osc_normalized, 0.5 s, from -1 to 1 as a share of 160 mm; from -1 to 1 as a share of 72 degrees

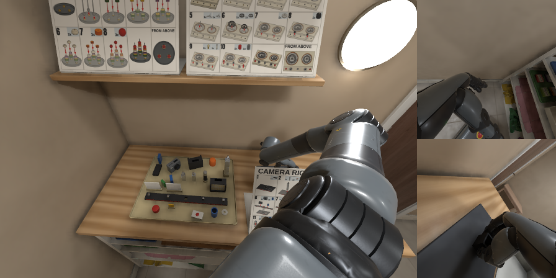R 242 -677 918, -21 14 -97, -56 -83 1, 26, tips 20 29 123, 26 72 125, 6 70 125, -13 42 57. L 246 302 691, 26 -76 -60, -49 -64 59, 96, tips 17 13 122, 29 -106 123, 6 -107 125, -18 -107 121. Base. Head -40 42. Camera 114 -58 1618, 57 -48 -67, -64 -77 0

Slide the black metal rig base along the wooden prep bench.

[-0.012, -0.035, -0.032, 0.002, 0.004, -0.068, 0.77, 0.000, 0.000, 0.000, 0.001, 0.006, 0.004, 0.000, 0.000, 0.000, -0.001, 0.008, -0.005, 0.000, 0.000, 0.000, 0.000, 0.000, 0.000, -1.00, 0.000, 0.000, 0.000, 0.000, 0.000, 0.000, 0.000, 0.000, 0.000, 0.000, 0.000, 0.000, 0.000, 0.000, 0.001, 0.000, 0.000]
